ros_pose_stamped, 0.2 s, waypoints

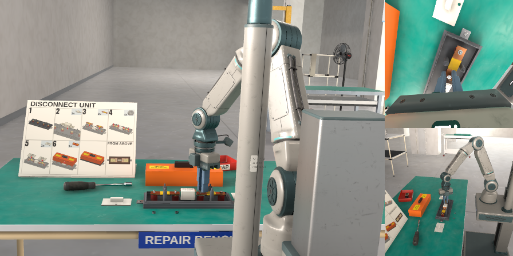R 439 164 901, -1 0 -100, -90 -43 1, 13. Base. Camera -860 358 1339, 98 -12 -18, -11 -99 4
pose: {position: {x: 0.4393, y: 0.1636, z: 0.9005}, orientation: {x: 0.846, y: -0.533, z: -0.004, w: 0.002}}
gripper: {position: 0.0129}
base: {forward: 0.0000, left: 0.0000, turn_left: 0.000}

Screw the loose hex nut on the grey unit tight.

pose: {position: {x: 0.4418, y: 0.1654, z: 0.9004}, orientation: {x: 0.944, y: -0.329, z: -0.002, w: -0.001}}
